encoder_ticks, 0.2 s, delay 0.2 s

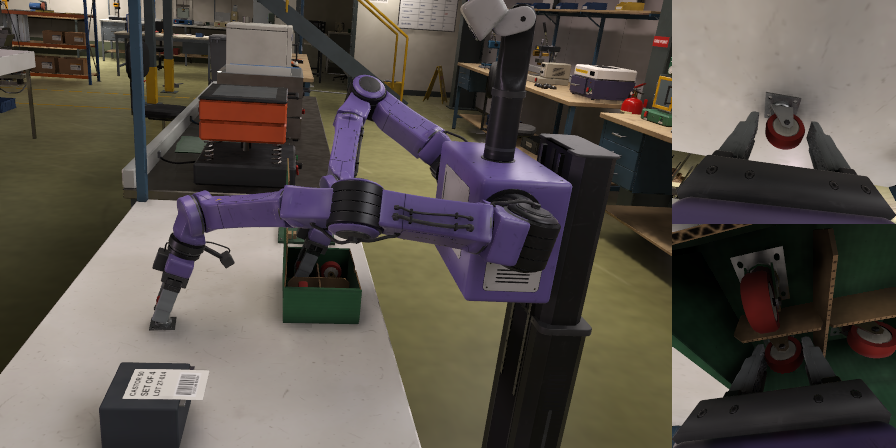R joints 126 32 50 128 -81 -66 110, 436 -101 47, 34 1 -94, -2 100 0, 50. L joints 100 4 55 47 -54 -70 66, 712 89 43, 34 4 -94, -11 99 0, 68. Torso joints 664. Base. Camera 466 1190 626, -7 -94 -33, -100 6 7
3479,2415,2611,3503,1122,1297,3304,50,3190,2098,2678,2577,1436,1248,2802,68,664,0,0,2048

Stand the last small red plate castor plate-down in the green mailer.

3481,2417,2611,3506,1122,1297,3305,62,3193,2097,2676,2578,1438,1246,2807,39,664,0,0,2048
